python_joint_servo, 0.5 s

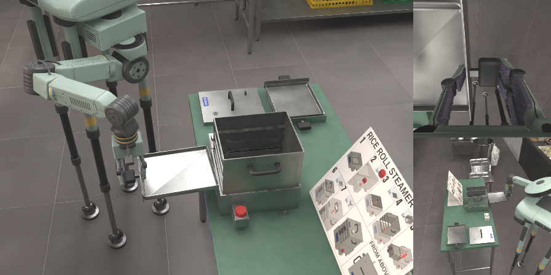R joints 94 107 -81 105 -71 93 47, 594 -297 135, 1 0 -100, -57 -82 0, 51. Torso joints 616. Base. Camera 1440 -833 1125, -53 54 -65, 72 69 -1
arm.servo_j([1.646, 1.873, -1.418, 1.837, -1.242, 1.628, 0.826])
arm.gripper.move(0.051)
torso.move(0.616)
base.move(0.000, 0.000, 0.000)

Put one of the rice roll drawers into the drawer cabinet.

arm.servo_j([1.636, 1.869, -1.413, 1.835, -1.228, 1.624, 0.837])
arm.gripper.move(0.042)
